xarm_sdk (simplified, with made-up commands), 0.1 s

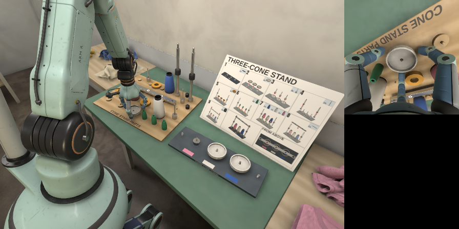R 326 136 809, 0 0 -100, 87 50 0, 81, tips 0 -48 146, 42 24 146, -43 24 146. Base. Camera -157 -409 1397, 62 42 -66, 55 -84 -1
arm.set_servo_cartesian([325.6, 135.7, 809.0, 179.9, 0.1, 120.1])
arm.set_gripper_position(486)
arm.move_thumb(0.0, -48.3, 146.2)
arm.move_index(42.0, 24.1, 146.2)
arm.move_middle(-42.6, 24.3, 146.5)
base.move(0.0, 0.0, 0.0)

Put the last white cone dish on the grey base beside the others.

arm.set_servo_cartesian([325.5, 135.7, 809.0, 179.9, 0.1, 120.1])
arm.set_gripper_position(428)
arm.move_thumb(0.0, -43.3, 146.2)
arm.move_index(37.0, 22.1, 146.2)
arm.move_middle(-38.6, 22.3, 146.5)
base.move(0.0, -0.1, 0.0)
